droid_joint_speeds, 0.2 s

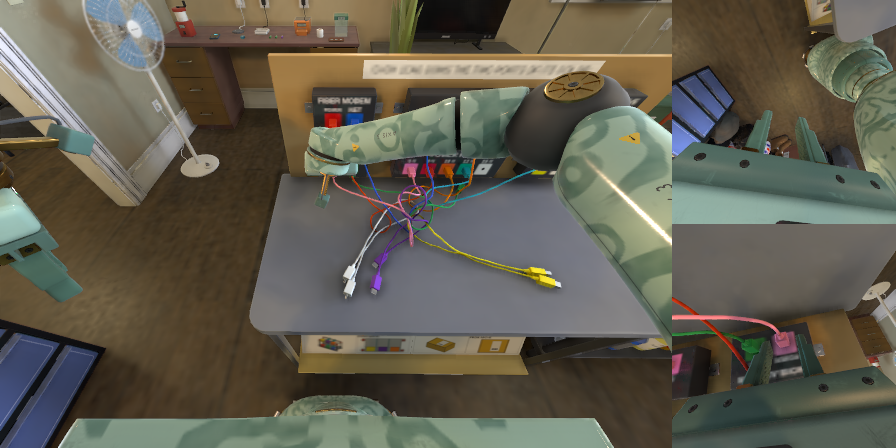R joints 106 3 -116 78 -143 70 -107, 642 10 89, 67 0 -74, 0 100 0, 34. L joints 145 75 -113 140 -110 135 -21, 272 317 233, -17 12 -98, -58 -81 0, 34. Torso joints 307. Base. Head 0 51. Camera 154 0 477, 63 0 -78, 0 -100 0

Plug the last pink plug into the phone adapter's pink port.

[0.39, 0.16, -0.01, 0.97, -0.15, 0.49, 0.49, 0.69, 0.00, 0.00, 0.00, 0.00, 0.00, 0.00, 0.00, 0.69, 0.000, 0.000, 0.000, 0.00, 0.00, 0.00]
